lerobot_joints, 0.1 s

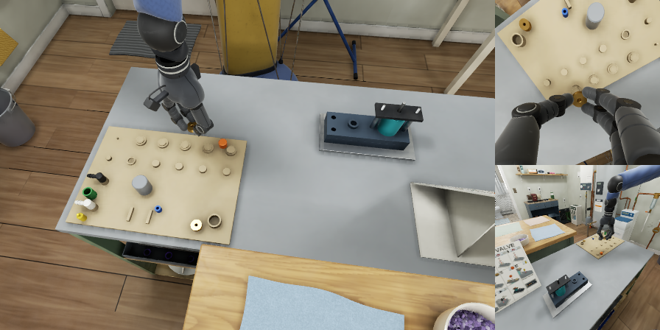R joints 110 50 -120 101 -73 9 -73, 767 -386 141, 0 0 -100, -85 -53 0, 14, tips 0 -18 176, 15 17 178, -15 18 178. Torso joints 674. Base. Camera 1214 -357 704, -47 11 -88, 26 96 -2
{"j1.pos": 110.3, "j2.pos": 49.6, "j3.pos": -120.2, "j4.pos": 101.2, "j5.pos": -73.5, "j6.pos": 9.4, "j7.pos": -72.7, "grip.pos": 9, "thumb_x.pos": 0.0, "thumb_y.pos": -18.4, "thumb_z.pos": 175.8, "index_x.pos": 15.2, "index_y.pos": 17.4, "index_z.pos": 177.5, "middle_x.pos": -15.2, "middle_y.pos": 17.7, "middle_z.pos": 177.6, "t1.pos": 673.6, "forward.pos": 0.0, "left.pos": 0.0, "turn_left.pos": 0.0}

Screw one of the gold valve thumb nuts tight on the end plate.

{"j1.pos": 110.1, "j2.pos": 45.8, "j3.pos": -119.3, "j4.pos": 101.6, "j5.pos": -72.6, "j6.pos": 10.4, "j7.pos": -67.9, "grip.pos": 0, "thumb_x.pos": 0.0, "thumb_y.pos": -5.6, "thumb_z.pos": 170.8, "index_x.pos": 15.2, "index_y.pos": 7.7, "index_z.pos": 173.7, "middle_x.pos": -15.2, "middle_y.pos": 7.1, "middle_z.pos": 173.6, "t1.pos": 673.8, "forward.pos": 0.0, "left.pos": 0.0, "turn_left.pos": 0.0}
